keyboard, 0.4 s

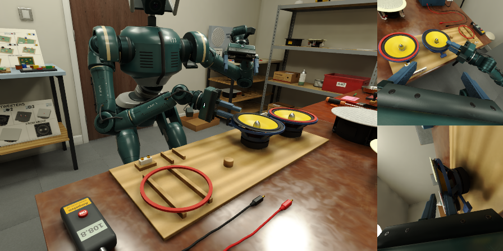R 167 229 695, 89 16 -43, -14 99 7, 20. L 213 114 895, -6 66 -75, -100 -7 2, 110. Base. Camera 332, 2 37 93, 100 -4 0

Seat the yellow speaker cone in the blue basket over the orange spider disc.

R> a3 r6 w1 i6 j12 z4
